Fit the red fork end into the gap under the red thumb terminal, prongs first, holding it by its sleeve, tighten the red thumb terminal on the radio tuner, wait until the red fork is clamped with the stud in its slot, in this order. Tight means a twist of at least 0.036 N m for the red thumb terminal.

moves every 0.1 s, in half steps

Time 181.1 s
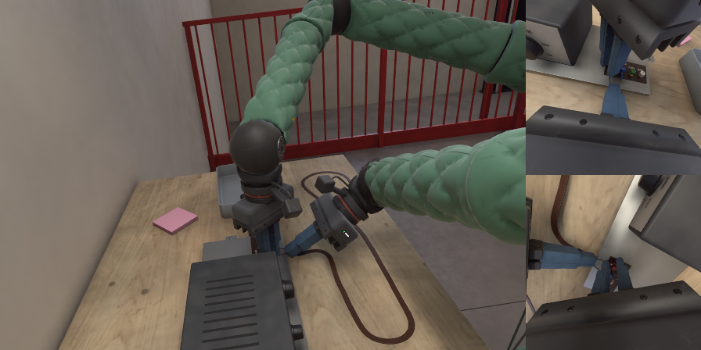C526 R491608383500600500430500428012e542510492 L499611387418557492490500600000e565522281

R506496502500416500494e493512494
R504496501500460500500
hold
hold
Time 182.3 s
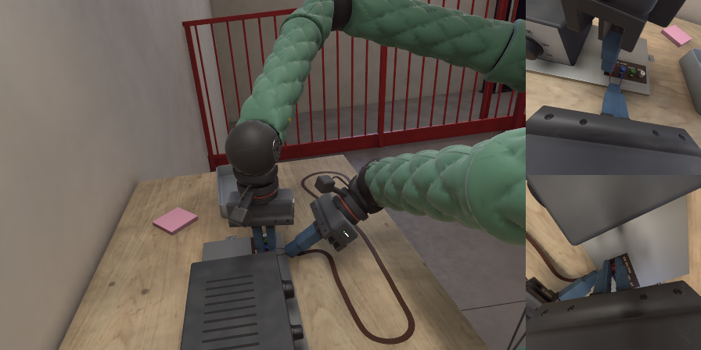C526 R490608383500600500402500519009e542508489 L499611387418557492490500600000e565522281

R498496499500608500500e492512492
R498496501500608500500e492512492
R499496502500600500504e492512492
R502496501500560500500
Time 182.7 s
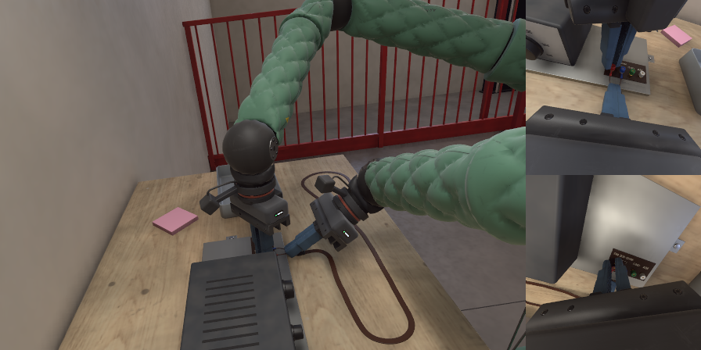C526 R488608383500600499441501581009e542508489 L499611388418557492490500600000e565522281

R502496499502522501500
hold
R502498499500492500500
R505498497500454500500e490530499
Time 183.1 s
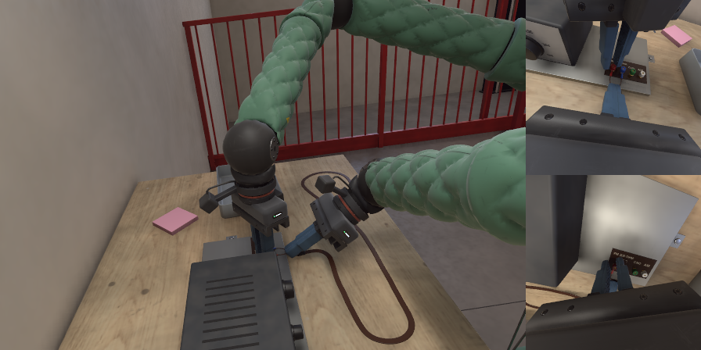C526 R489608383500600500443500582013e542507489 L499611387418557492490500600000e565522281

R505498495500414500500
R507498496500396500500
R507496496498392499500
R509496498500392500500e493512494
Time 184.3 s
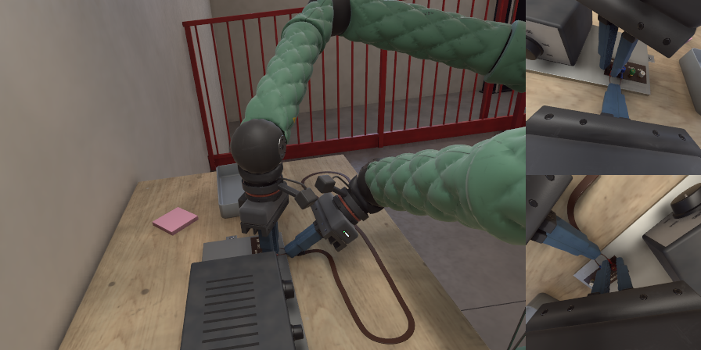C526 R491608384500600499463499407013e542511493 L499611387418557492490500600000e565522281

hold
hold
R502496499500502500494
hold
hold
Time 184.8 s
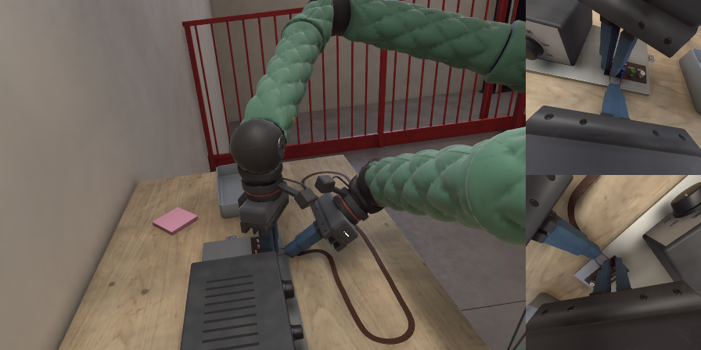C526 R492608384500600499462500408009e542511493 L499611388418557492490500600000e565522281

R503498497
hold
R503498497500500500497
R501498496500524500500
R500498494500568500500
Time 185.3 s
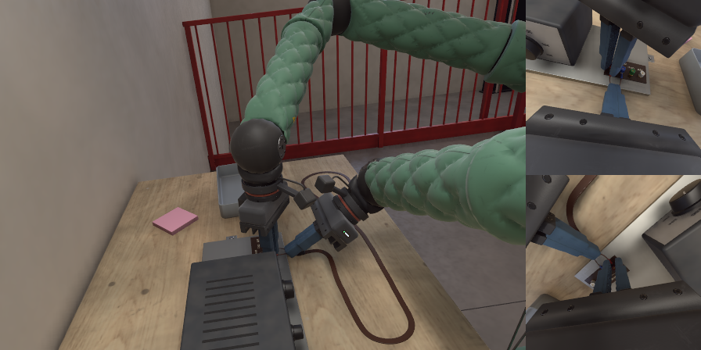C526 R491608384500600500455500411009e542510492 L499611388418557492490500600000e565522281

R498498491500598500500e495486472
R498498493500608500500e493498480
R498498493500610500500e491512487
R497498495500608500500e490514489
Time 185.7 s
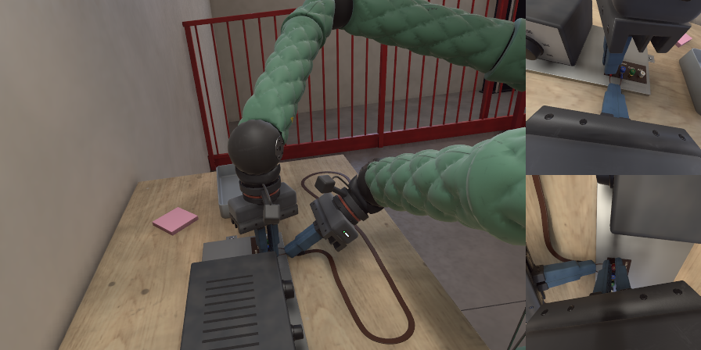C526 R490608383500600500406500467009e543507489 L499611387418557492490500600000e565522281

R497498497500610500500e490518491
R497498497500610500500e490518491
R496498499500610500500e490516491
R498498499500610500500e492512492
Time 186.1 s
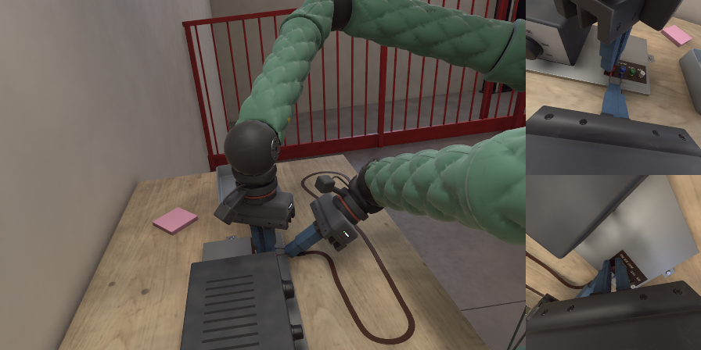C526 R489608383500600500407501538009e542508489 L499611388418557492490500600000e565522281

R498498499500602500504e492514492
R500498500500566500500
hold
R502496499
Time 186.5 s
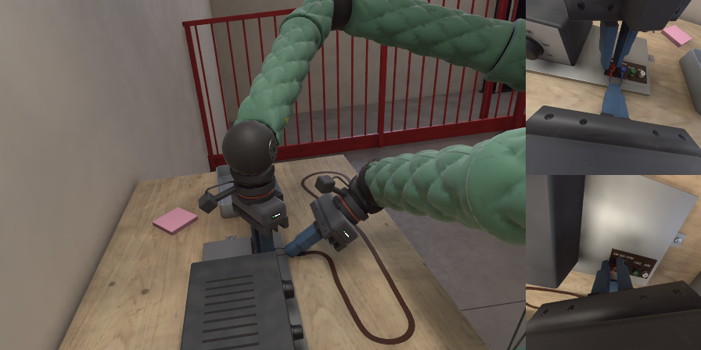C526 R488608383501600500445501583013e542507489 L499611387418557492490500600000e565522281

R502496499499492502500
R505496497499454502500e490524497
R507496496500414500500
R507498496500394500500
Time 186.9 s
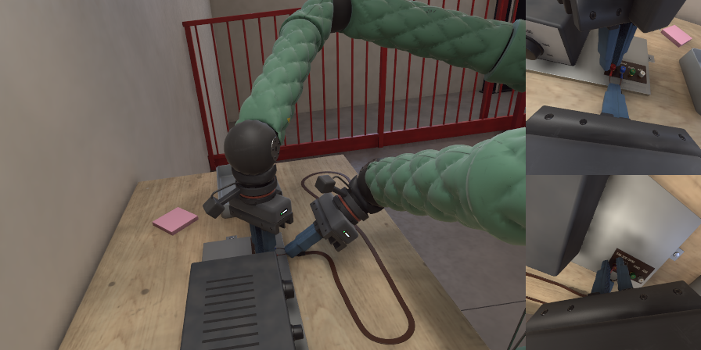C526 R489608383500600500420500560013e542509490 L499611387418557492490500600000e565522281

R507496496500394500500
R509496498500392500500e492512492
R509496498499392502500e494508492
R508496500499390502500e494510492
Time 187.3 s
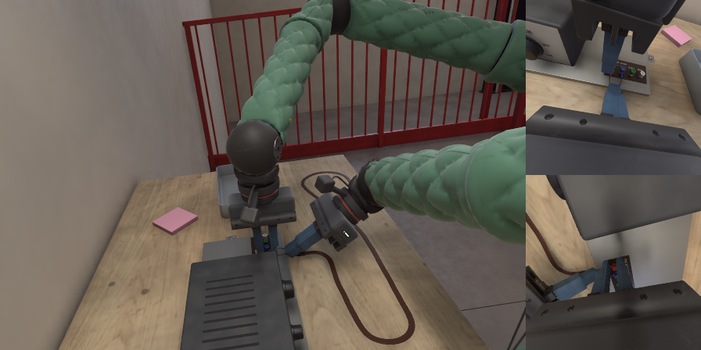C526 R490608382500600500402500482013e542510491 L499611387418557492490500600000e565522281

R508498502500394500500e493514494
R508498502500390500500e493516496
R508498502500392500500e494514498
R506496502500416500494e493512494
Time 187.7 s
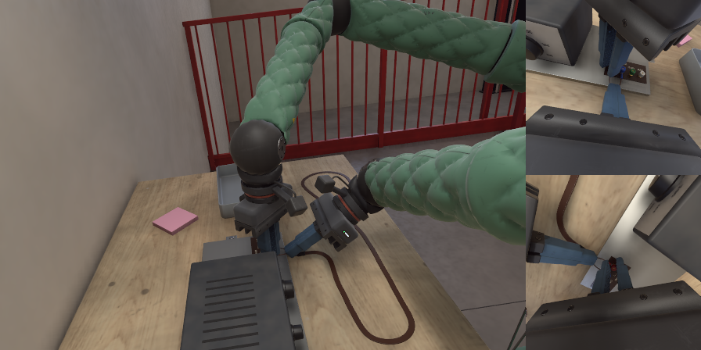C526 R491608383500600500447500415013e542511492 L499611387418557492490500600000e565522281

R504496501500460500500
R502496499
hold
R501496496500526500500
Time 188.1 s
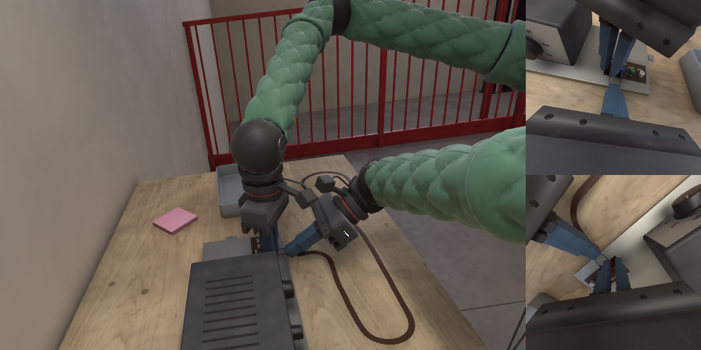C526 R492608384500600500462500407009e542511492 L499611388418557492490500600000e565522281

R500496494500572500497
R498496493500602500500e494490474
R496496493500610500500e493500480
R495496495500606500500e489516487
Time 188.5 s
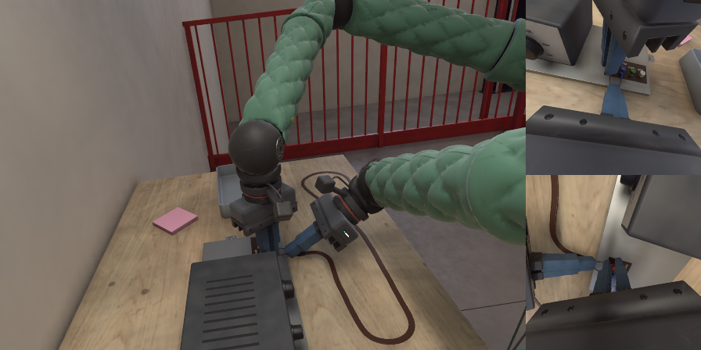C526 R491608383501600500414500449009e543507489 L499611387418557492490500600000e565522281

R495496495502608501500e488518489
R497496497499594502500e490516489
R499496498499564502500e492514492
R500496500500534500504
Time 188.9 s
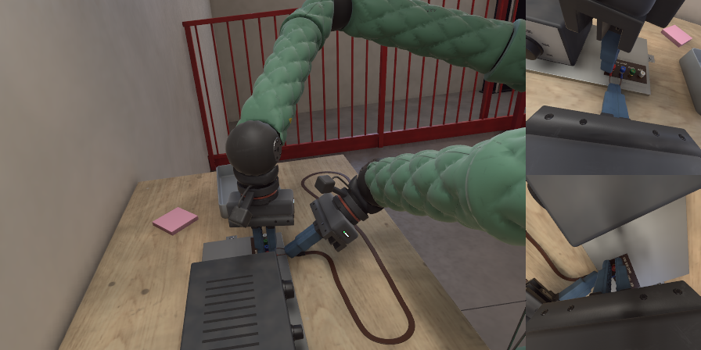C526 R490608382500600500401500513009e542508489 L499611387418557492490500600000e565522281

R502496499500514500500
hold
hold
hold
hold
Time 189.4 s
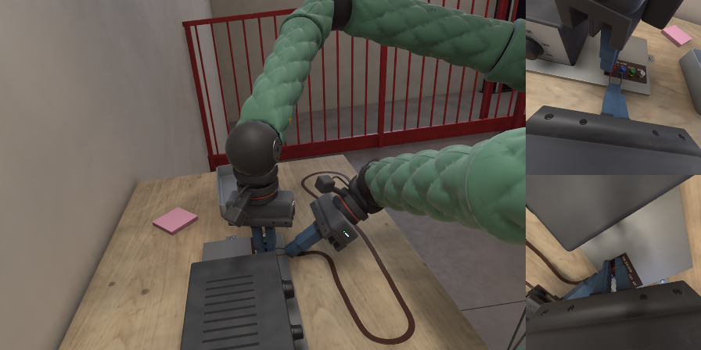C526 R489608382500600499402500519009e542508489 L499611387418557492490500600000e565522281

R502496499500510500490e490518491
R502496499500520500500e490518491
R502496501500526500500
R502496501500526500500e492512490
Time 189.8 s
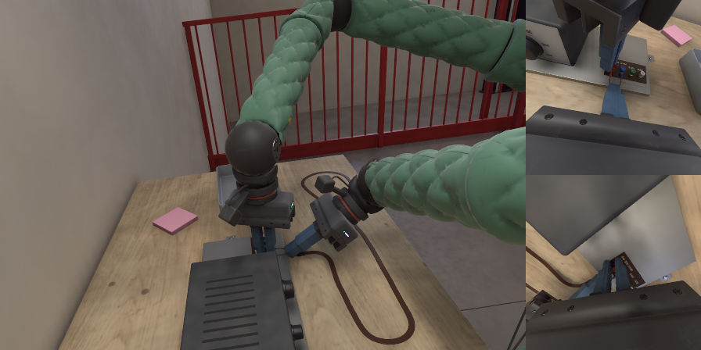C526 R489608382500600499405500531008e542508489 L499611387418557492490500600000e565522281

R504496499502516499500
R504496499501506498500
R504496499500502500500
hold
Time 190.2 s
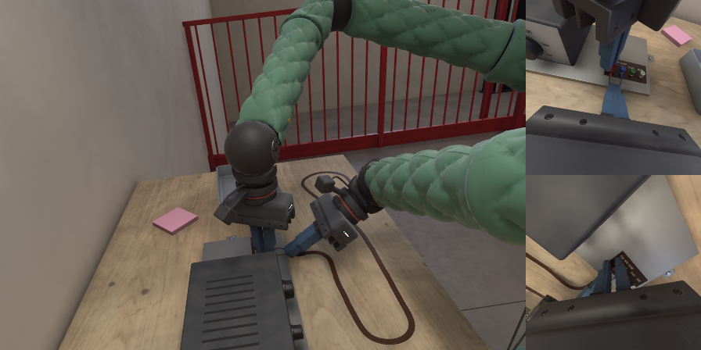C526 R489608382500600499407500538008e542508489 L499611387418557492490500600000e565522281

R504496499500502500500
R504496499500508500500
R504496499501516498500e490514489
R504496499501522498500
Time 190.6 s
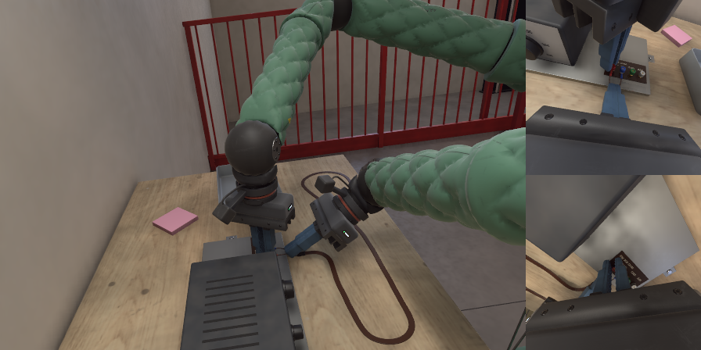C526 R489608383499600499409500541008e542508489 L499611387418557492490500600000e565522281

R504496499500526500500e490516491
R504496499500518500500
hold
hold
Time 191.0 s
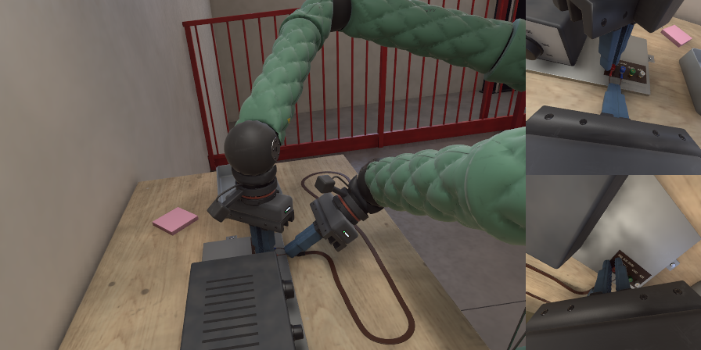C526 R489608383499600499415500553008e542508490 L499611387418557492490500600000e565522281

R502496499500500500500
hold
hold
hold
R502496499500500500510
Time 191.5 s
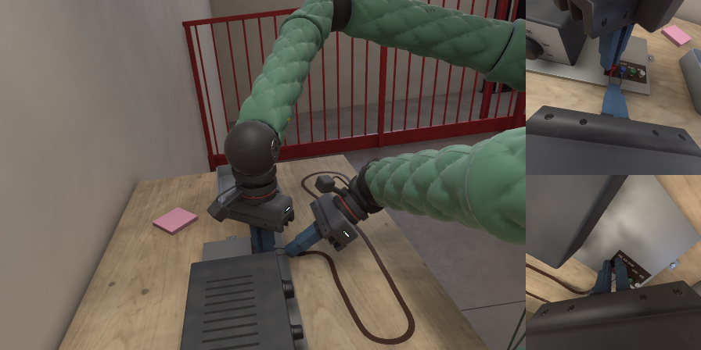C526 R489608383499600499415500553008e542508490 L499611387418557492490500600000e565522281

R502496499500500500505
hold
hold
hold
R504488499
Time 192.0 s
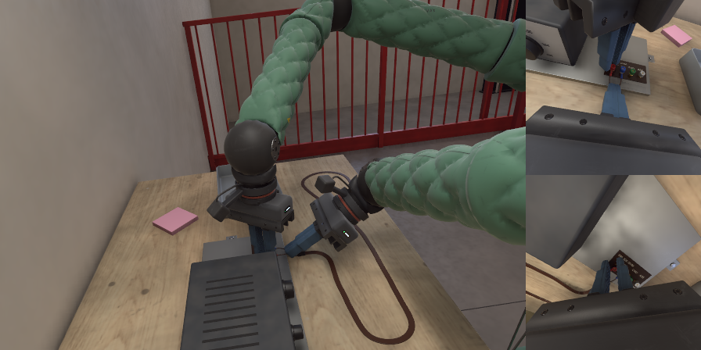C526 R489608383500600499415500553013e542508489 L499611387418557492490500600000e565522281

R504476499 L506496500
R504462499502500499500 L508496500
R504452499
R502454499500500500500e499498496 L505498497
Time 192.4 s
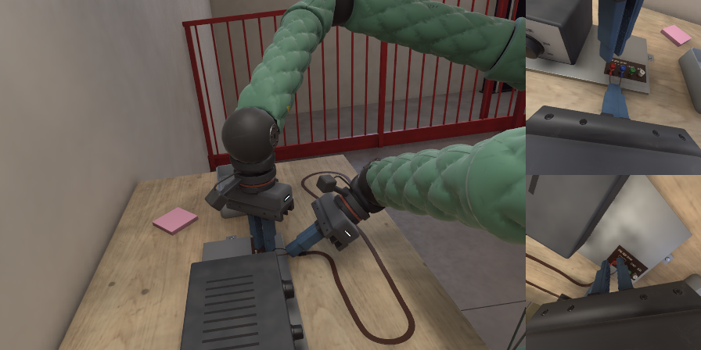C526 R489603383500600500415500553013e544504490 L500611388418557492490500600000e565522281

R502466499e497504497
R502482501e494508492
R501490498
hold
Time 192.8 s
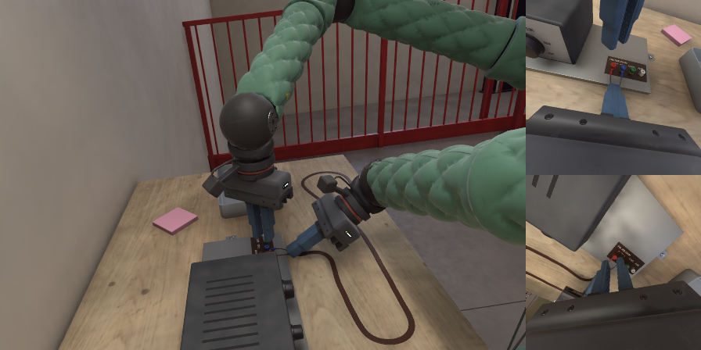C526 R489597383500600500415501553013e544503491 L500611387418557492490500600000e565522281

R502496499
hold
hold
hold
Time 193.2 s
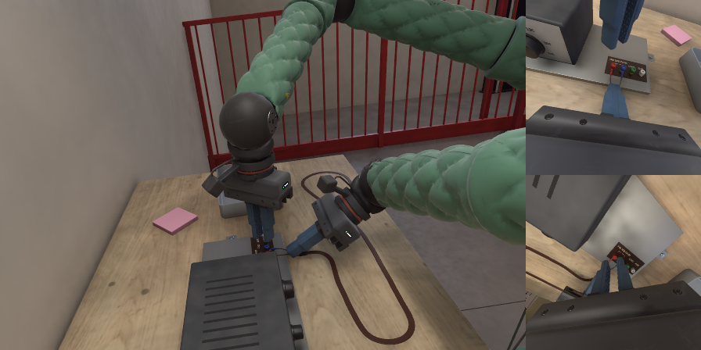C526 R489597383500600500415501553013e545503491 L500611387418557492490500600000e565522281

R502490499500500500537 L504496501500500500511
R502484499
R502474499 L504488499
R502466499 L507480498
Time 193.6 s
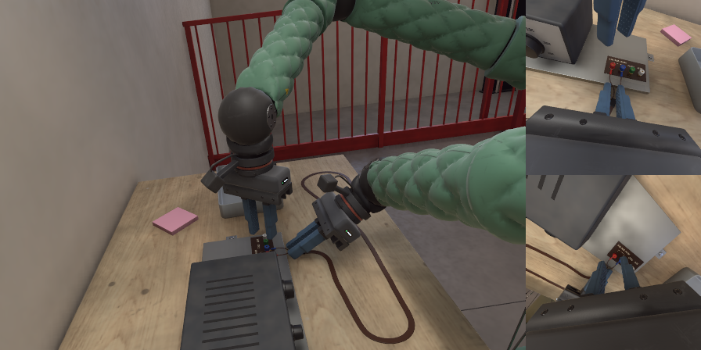C526 R489594383500600499415501553037e545502491 L500610388418557492490500600011e565522281

R502460499 L515466500
R504458499e498500493 L521456499e507480498
R502458499e497502495 L531452500e509474496
R502462499e496500493 L539450502500500500539e510476494
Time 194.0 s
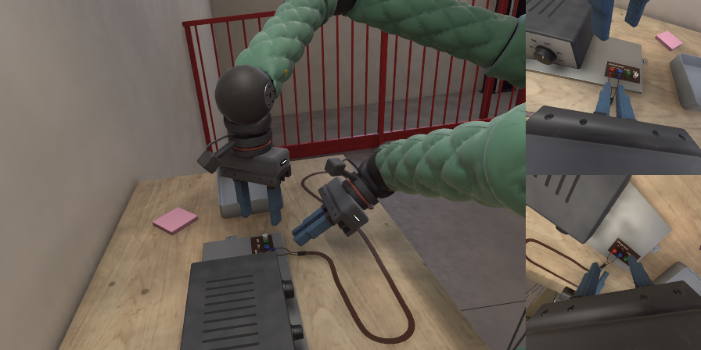C526 R489586383500600499415501553050e547499492 L505602388418557492491500600011e567516280

R502472499 L545450503e509478496
R502482499 L547456502e509478498
R502490499 L539468502
L526478503
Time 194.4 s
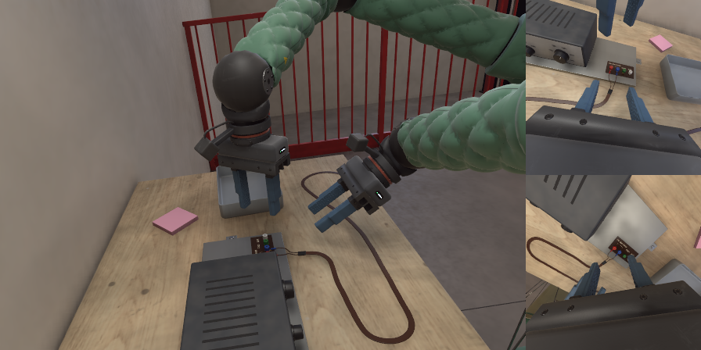C526 R489582383500600499415501553050e548497492 L514593389418557492491500600050e569510279

L516488500
hold
hold
hold
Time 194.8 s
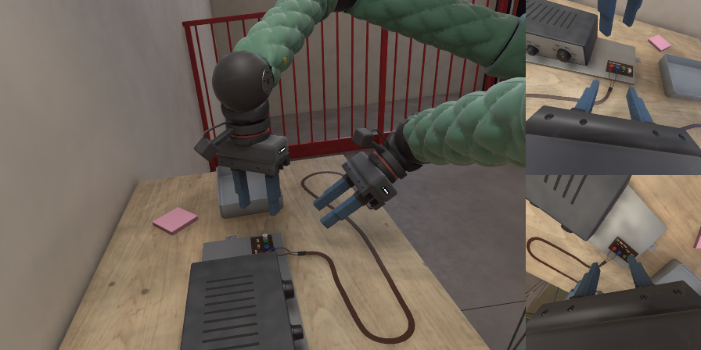C526 R489582383500600499415501553050e548498492 L515592389418557492490500600050e570509279

hold
hold
hold
hold
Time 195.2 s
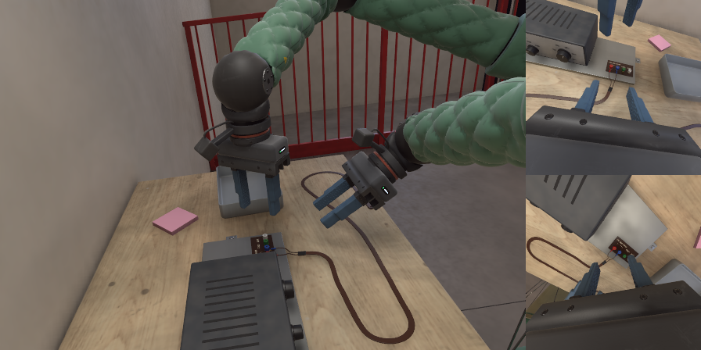C526 R489582383500600499415501553050e548497492 L515592389418557492490500600050e570509279

hold
hold
hold
hold
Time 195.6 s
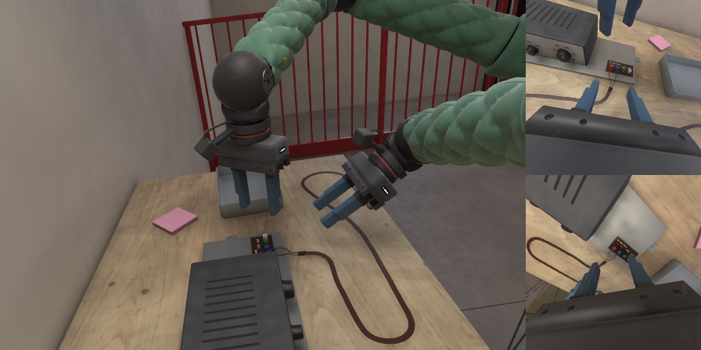C526 R489582383500600499415501553050e548497492 L515592389418557492490500600050e570509279

hold
hold
hold
hold
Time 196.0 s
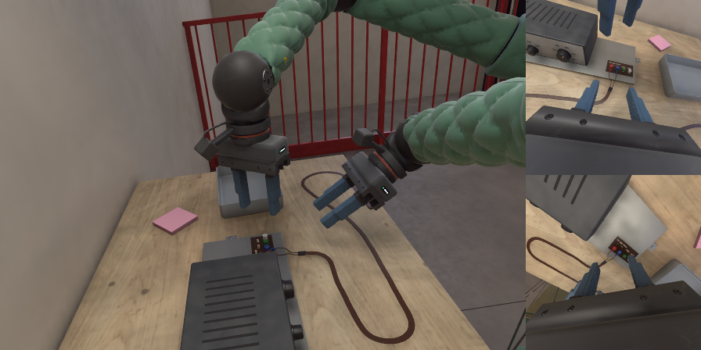C526 R489582383500600500415501553050e548497492 L515592389418557492490500600050e570509279

hold
hold
hold
hold
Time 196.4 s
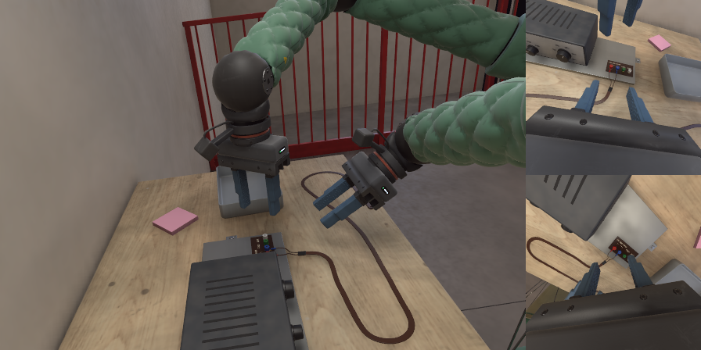C526 R489582383500600500415501553050e548497492 L515592389418557492490500600050e570509279

hold
hold
hold
hold
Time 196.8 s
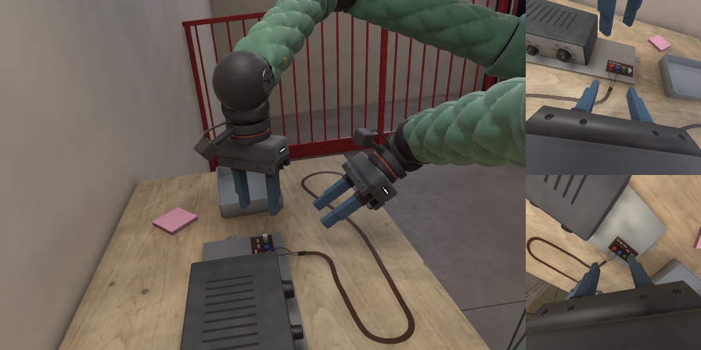C526 R489582383500600500415501553050e548497492 L515592389418557492490500600050e570509279

hold
hold
hold
hold
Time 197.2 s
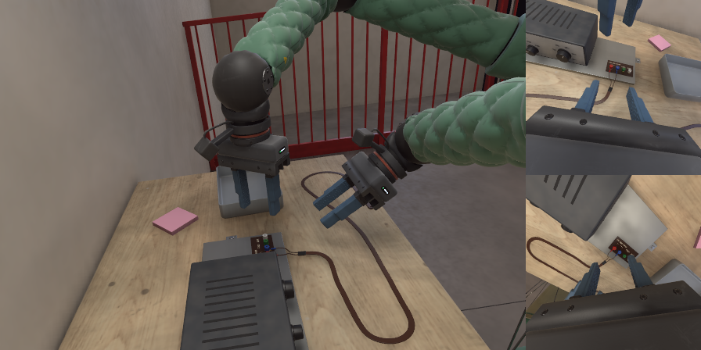C526 R489582383500600500415501553050e548497492 L515592389418557492490500600050e570509279

done
